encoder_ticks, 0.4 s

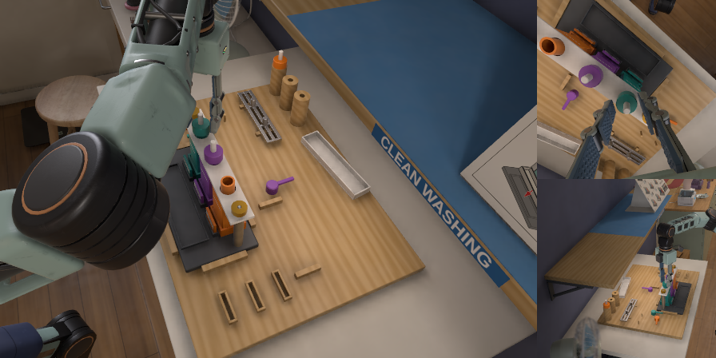R joints 40 62 94 83 -63 96 -168, 560 47 172, 1 0 -100, -55 83 0, 41. Torso joints 309. Base. Camera 250 -398 671, 48 41 -78, 72 -69 8
2508,2755,3120,2995,1333,3144,135,41,309,0,0,2048

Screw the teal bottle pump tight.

2466,2914,3299,2995,1159,3307,82,41,308,0,0,2048
